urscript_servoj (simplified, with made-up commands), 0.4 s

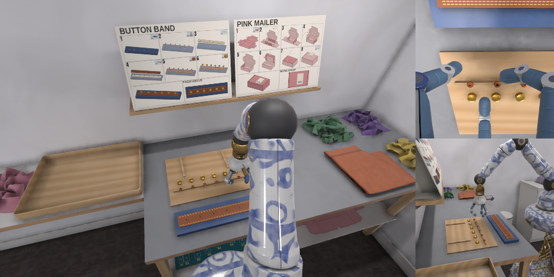R joints 16 38 0 103 0 40 -75, 509 -129 60, -1 0 -100, 51 86 0, 55, tips 0 -45 146, 27 15 134, -27 16 134. Torso joints 496. Base. Head -15 41. Camera 21 129 768, 73 -19 -66, -26 -97 0
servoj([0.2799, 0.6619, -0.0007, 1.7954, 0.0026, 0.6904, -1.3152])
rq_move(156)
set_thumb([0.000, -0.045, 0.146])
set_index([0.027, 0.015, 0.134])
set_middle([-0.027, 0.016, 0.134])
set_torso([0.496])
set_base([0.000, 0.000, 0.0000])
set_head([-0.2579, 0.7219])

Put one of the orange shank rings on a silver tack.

servoj([0.3107, 0.7823, -0.0026, 1.6214, -0.0089, 0.7447, -1.3480])
rq_move(201)
set_thumb([0.000, -0.027, 0.133])
set_index([0.017, 0.010, 0.133])
set_middle([-0.018, 0.011, 0.132])
set_base([0.000, 0.000, 0.0005])
